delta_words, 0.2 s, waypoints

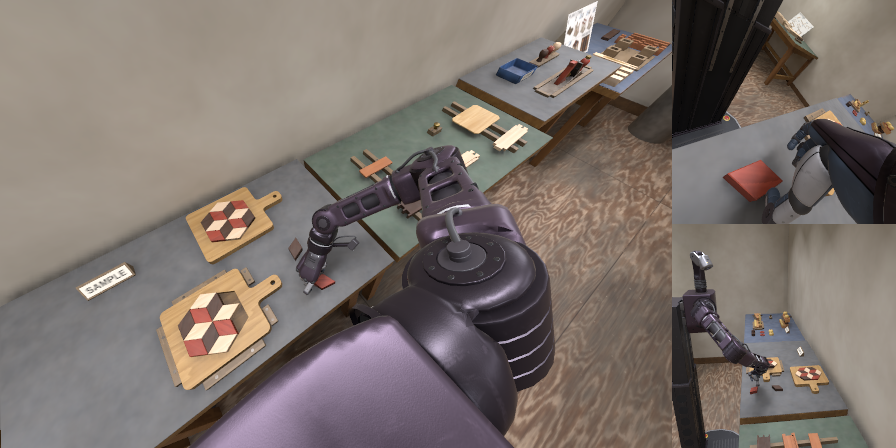R -57 659 231, 0 100 0, -49 0 -87, 35, tips 12 7 93, 13 72 94, 5 37 62, -8 34 55, -18 33 50. Base. Head -40 57. Camera 704, 0 84 54, 100 0 0

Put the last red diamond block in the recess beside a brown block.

R right 18 down 8 away 6 cw 3 close 1t500500500i500500500m500500500r500500500l500500500 E500500
